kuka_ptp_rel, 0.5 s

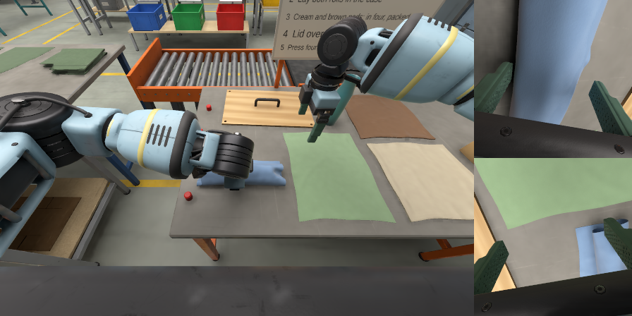R joints 122 35 -89 85 93 -93 -39, 577 -205 141, -1 0 -100, -100 1 1, 110. L joints 115 15 -101 112 55 -84 11, 478 5 43, 45 -1 -90, 90 0 45, 89. Torso joints 383. Base. Head 0 53. Camera 197 0 477, 60 0 -80, 0 -100 0

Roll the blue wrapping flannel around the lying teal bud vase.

L: PTP_REL {A1 -0.65, A2 -0.60, A3 -2.55, A4 2.06, A5 -7.70, A6 -1.28, A7 4.15}
L: GRIP(76.6)
